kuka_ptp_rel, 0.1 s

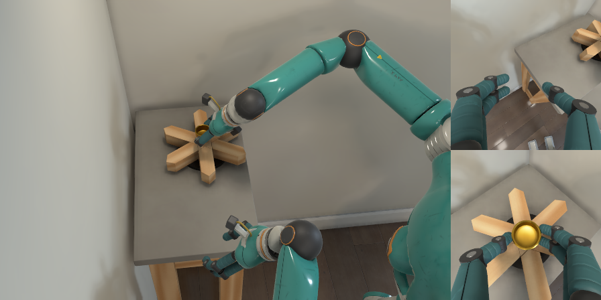R joints 121 66 -91 93 -112 72 -13, 680 -254 85, 55 -22 -81, -32 -95 4, 40, tips 0 -29 145, 12 29 147, -12 27 146. L joints 99 65 -49 127 -118 89 -23, 541 111 150, 66 -16 -74, -25 -97 0, 54, tips 0 36 145, 12 -35 147, -12 -35 147. Torso joints 393. Base. Camera 418 574 1047, 15 -62 -77, -97 -24 0

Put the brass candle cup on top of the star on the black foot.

R: PTP_REL {A1 0.31, A2 -0.46, A3 0.01, A4 -1.84, A5 2.59, A6 0.17, A7 -7.43}
R: GRIP(46.8)
R: SET_index({index_x 0.0, index_y 1.0, index_z 0.0})
L: GRIP(54.6)
